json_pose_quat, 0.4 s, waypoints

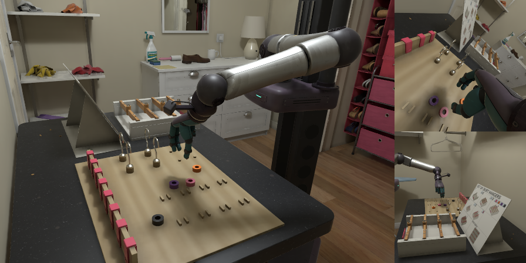R 470 236 850, 1 0 -100, 29 -96 1, 41, tips 15 19 124, 23 75 126, 6 75 126, -10 40 66, -21 39 59. Base. Camera 649 987 1223, -27 -89 -37, -96 28 3
{"arm": {"position": [0.470, 0.236, 0.850], "rotation": [0.003, 0.989, 0.149, 0.004], "gripper": 0.041, "thumb": [0.015, 0.019, 0.124], "index": [0.023, 0.075, 0.126], "middle": [0.006, 0.075, 0.126], "ring": [-0.010, 0.040, 0.066], "little": [-0.021, 0.039, 0.059]}, "base": [0.000, 0.000, 0.000]}

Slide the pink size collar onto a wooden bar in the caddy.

{"arm": {"position": [0.448, 0.265, 0.801], "rotation": [0.000, 0.995, 0.095, -0.002], "index": [0.024, 0.076, 0.125], "ring": [-0.010, 0.039, 0.065], "little": [-0.022, 0.040, 0.059]}}
